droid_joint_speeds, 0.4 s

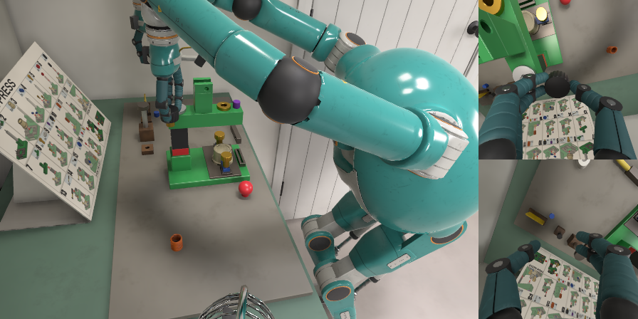R joints 136 52 -85 43 103 -105 -113, 660 -247 206, 0 0 -100, -70 71 0, 55, tips 0 -37 145, 12 35 147, -12 36 146. L joints 141 45 -80 64 110 -105 -47, 583 71 229, -1 -1 -100, 16 99 -1, 31, tips 0 25 145, 12 -23 146, -12 -25 147. Torso joints 338. Base. Camera 508 729 599, -10 -79 -61, -100 8 5

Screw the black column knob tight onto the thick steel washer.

[0.00, -0.01, 0.00, -0.01, 0.00, 0.00, 0.00, 0.56, 0.000, 0.000, 0.000, 0.000, 0.000, 0.000, 0.000, 0.000, 0.000, 0.21, -0.45, 0.04, -0.59, 0.01, -0.19, 0.04, 0.87, 0.000, 0.000, 0.000, 0.000, 0.000, 0.000, 0.000, 0.000, 0.000, 0.000, 0.000, 0.000, 0.000]
